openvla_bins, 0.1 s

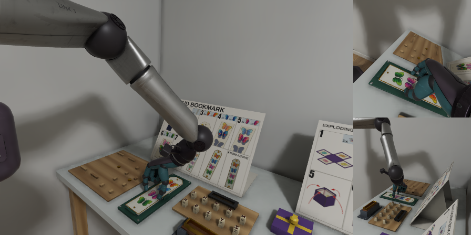R -75 235 634, -21 97 8, -76 -22 61, 28, tips 15 17 124, 15 77 125, 6 43 72, -10 41 63, -21 40 56. Base. Camera 423, 4 -96 -26

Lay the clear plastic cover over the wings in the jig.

128 128 128 128 128 128 81 128 128 128 128 128 128 128 128 128 128 128 128 128 127 131 128 128 128
